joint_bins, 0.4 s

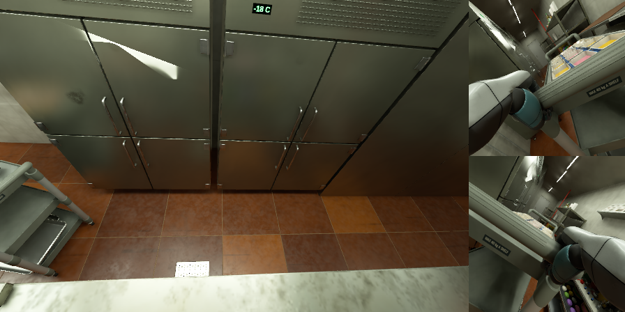R joints 20 9 -11 107 -7 -53 18, 751 -169 33, 48 -2 -88, 88 -2 48, 0, tips 16 56 148, 30 59 154, 6 79 150. L joints 29 16 -20 102 -3 -61 25, 780 162 39, 37 5 -93, -93 0 -38, 0, tips 21 -50 150, 29 -61 154, 6 -53 149. Torso joints 559. Base. Camera 2957 -529 1108, 1 66 -75, 99 9 9

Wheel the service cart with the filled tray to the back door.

128 128 128 129 127 128 128 0 128 128 128 128 128 128 128 128 128 128 128 128 129 129 128 128 0 128 128 128 128 128 128 128 128 128 128 221 98 132
